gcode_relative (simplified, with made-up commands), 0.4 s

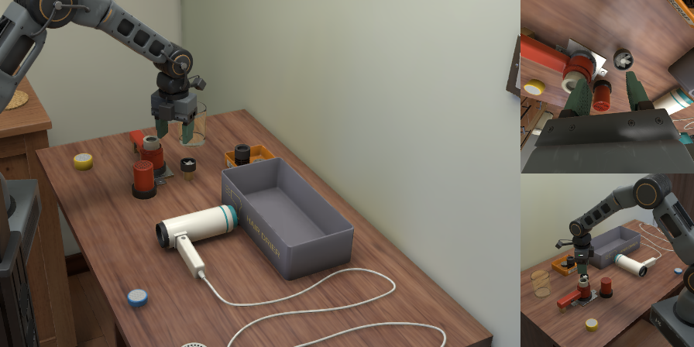R 326 -407 119, 0 0 -100, -46 -89 0, 56. Base. Camera -1198 -422 919, 85 -11 -51, -11 -99 3

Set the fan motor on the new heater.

G91 G1 X-11.2 Y-24.7 Z-29.8 A0.2 B0.0 C1.4 S55.7
